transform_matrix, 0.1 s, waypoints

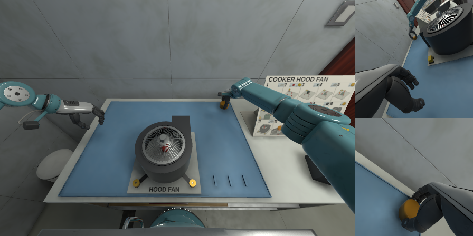R 716 -298 831, 0 0 -100, 98 -20 0, 44, tips 16 17 124, 24 75 125, 5 75 125. L 472 358 936, 0 0 -100, -62 78 0, 34, tips 15 -22 124, 24 -71 125, 6 -72 126. Base. Head 0 49. Camera 156 0 1334, 66 0 -75, 0 -100 0
right matrix: 0.201 0.980 0.002 0.716 0.980 -0.201 -0.003 -0.298 -0.002 0.002 -1.000 0.831; gripper: 0.044; thumb: 0.016 0.017 0.124; index: 0.024 0.075 0.125; middle: 0.005 0.075 0.125
left matrix: -0.781 -0.624 0.003 0.472 -0.624 0.781 0.005 0.358 -0.005 0.002 -1.000 0.936; gripper: 0.034; thumb: 0.015 -0.022 0.124; index: 0.024 -0.071 0.125; middle: 0.006 -0.072 0.126
base: 0.000 0.000 0.000
head: 0.000 0.851

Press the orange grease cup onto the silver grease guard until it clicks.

right matrix: 0.200 0.980 0.002 0.716 0.980 -0.200 -0.003 -0.298 -0.003 0.003 -1.000 0.831; gripper: 0.029; thumb: 0.018 0.049 0.116; index: 0.022 0.058 0.122; middle: 0.006 0.059 0.121
left matrix: -0.781 -0.625 0.003 0.472 -0.625 0.781 0.005 0.357 -0.005 0.002 -1.000 0.937; gripper: 0.035; thumb: 0.016 -0.022 0.124; middle: 0.007 -0.072 0.125
base: 0.000 0.001 0.000
head: -0.003 0.852
